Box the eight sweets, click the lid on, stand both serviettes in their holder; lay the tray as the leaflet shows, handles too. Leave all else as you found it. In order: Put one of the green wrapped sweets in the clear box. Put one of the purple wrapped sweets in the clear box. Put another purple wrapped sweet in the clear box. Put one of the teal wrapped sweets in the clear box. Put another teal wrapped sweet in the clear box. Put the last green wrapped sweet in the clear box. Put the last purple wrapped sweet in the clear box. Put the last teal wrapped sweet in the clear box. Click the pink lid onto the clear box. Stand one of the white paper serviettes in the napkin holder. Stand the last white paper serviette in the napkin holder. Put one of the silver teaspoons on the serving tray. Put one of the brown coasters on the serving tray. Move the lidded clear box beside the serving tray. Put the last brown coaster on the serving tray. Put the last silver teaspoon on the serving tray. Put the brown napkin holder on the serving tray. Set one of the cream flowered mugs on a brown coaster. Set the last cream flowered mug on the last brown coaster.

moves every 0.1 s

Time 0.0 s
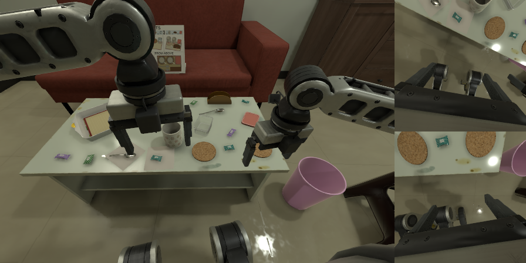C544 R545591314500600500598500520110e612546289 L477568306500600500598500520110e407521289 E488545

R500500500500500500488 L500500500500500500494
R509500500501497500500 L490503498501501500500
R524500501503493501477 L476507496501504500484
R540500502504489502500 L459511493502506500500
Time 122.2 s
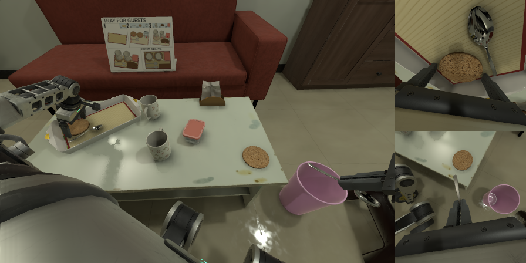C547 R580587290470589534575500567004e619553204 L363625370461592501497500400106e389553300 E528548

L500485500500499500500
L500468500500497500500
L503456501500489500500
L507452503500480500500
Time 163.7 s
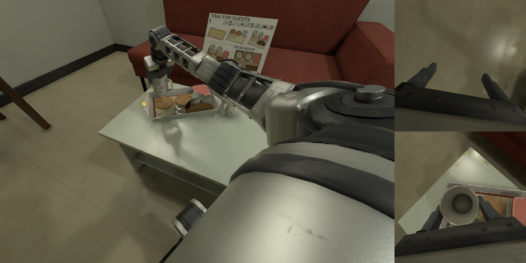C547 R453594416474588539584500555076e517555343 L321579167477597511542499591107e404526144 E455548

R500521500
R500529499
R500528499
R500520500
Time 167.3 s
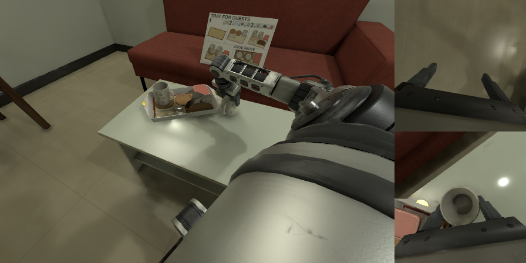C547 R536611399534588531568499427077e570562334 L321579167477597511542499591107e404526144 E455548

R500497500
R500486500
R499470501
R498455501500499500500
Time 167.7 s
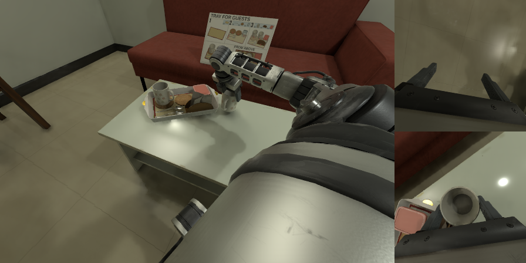C547 R536602399534589531568499427077e571560334 L321579167477597511542499591107e404526144 E455548

R497446501500497500500
R491443504500492500500
R483446508500486500500
R471455513500477500500
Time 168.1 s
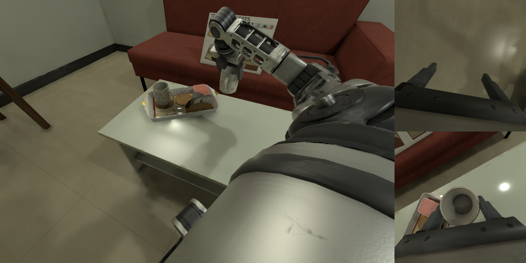C547 R530579402528589537580499440077e568554338 L321579167477597511542499591107e404526144 E455548

R462465517501469500500
R457477519501465500500
R455486519501464500500
R454491519500463500500
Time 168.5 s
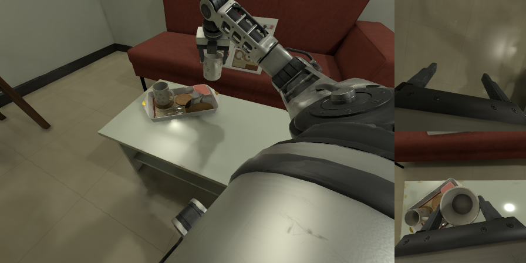C547 R511570410506588546599499488077e559552343 L321579167477597511542499591107e404526144 E455548

R454491518500462500500
R453493517500462500500
R454497516500463500500
R456510515501465501500
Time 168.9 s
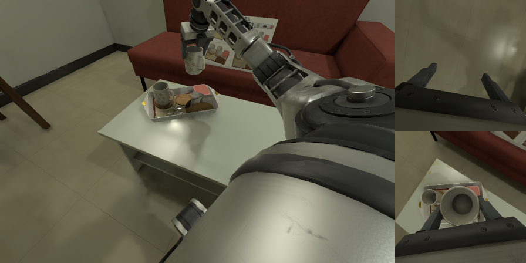C547 R491568418480589542590499544077e547551346 L321579167477597511542499591107e404526144 E455548

R460525513501467501500
R470541510500476500500
R482549506500485500500
R492547502500492500500
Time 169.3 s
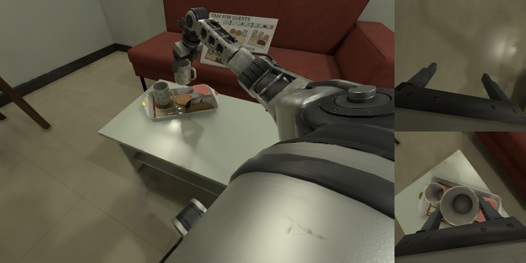C547 R479585422467588534571500570077e537554346 L321579167477597511542499591107e404526143 E455548

R498536500e502511496
R500520500
R501506500
hold
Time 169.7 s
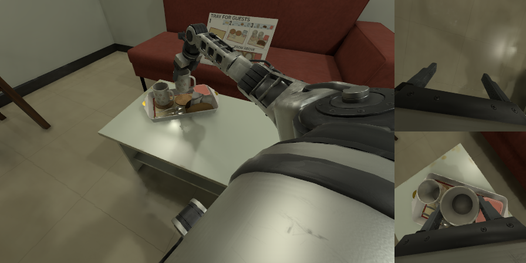C547 R479593422467588533570500571077e538557345 L321579167477597511542499591107e404526144 E455548

hold
R501514500
R501528500
R501532500
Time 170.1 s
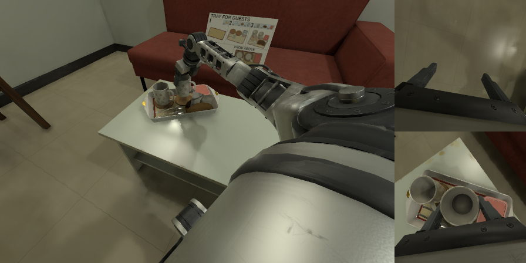C547 R479601422467588533570500571077e538560344 L321579167477597511542499591107e404526143 E455548

R500525500
R500517499
R500510500500499500513
R500504500
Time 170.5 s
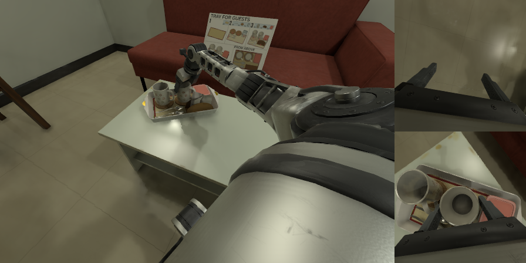C547 R479608422467588533570500571090e537562343 L321579167477597511542499591107e404526144 E455548

hold
hold
R501498499
R505488495
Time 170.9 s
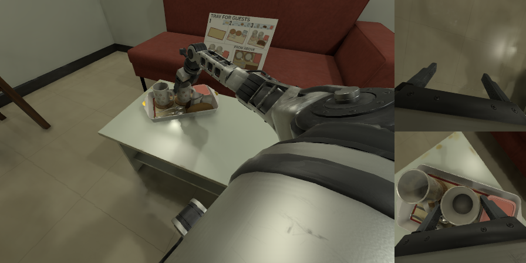C547 R479607421467588533570500572090e537563343 L321579167477597511542499591107e404526144 E455548

R510475490
R515463480
R518457470
R519457462
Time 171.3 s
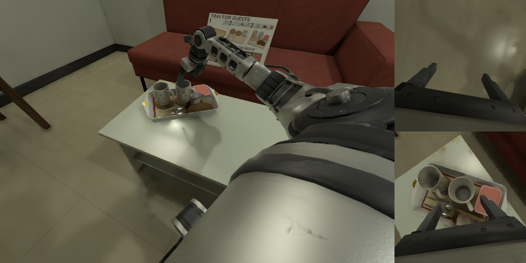C547 R486591411467588534570499571090e550560342 L321579167477597511542499591107e404526144 E455548

R517461459e541485493
R514469464e533483494
R510479473
R505490485
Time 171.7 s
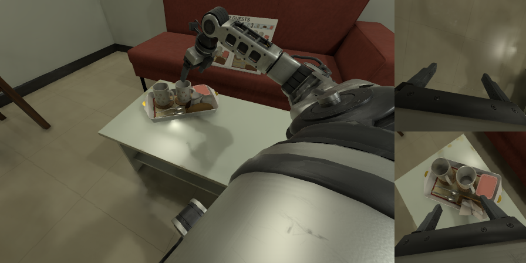C547 R492579397467588534570499571090e565554340 L321579167477597511542499591107e404526144 E455548

R502497495
hold
hold
hold
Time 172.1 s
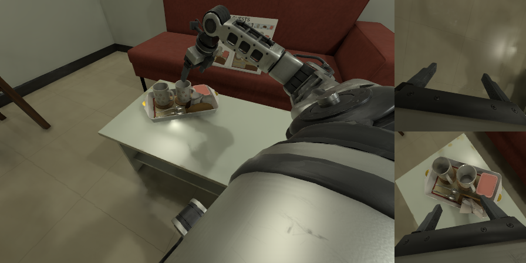C547 R492579396467588533570500571090e566554339 L321579167477597511542499591107e404526144 E455548

hold
hold
hold
hold
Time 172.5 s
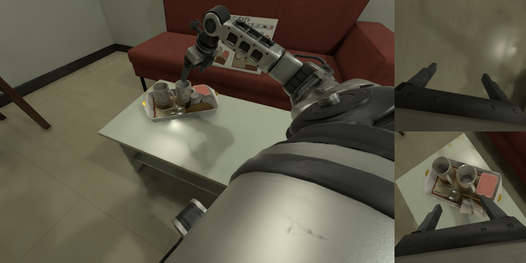C547 R492579397467588533570500572090e566554339 L321579167477597511542499591107e404526144 E455548

hold
hold
hold
hold
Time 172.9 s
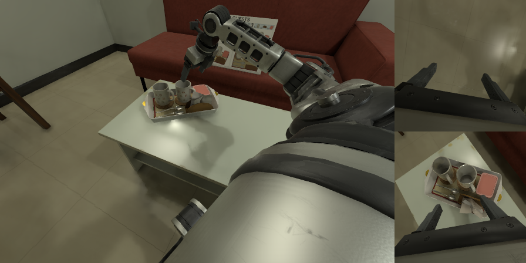C547 R492579397467588533570500572090e566554339 L321579167477597511542499591107e404526144 E455548

done
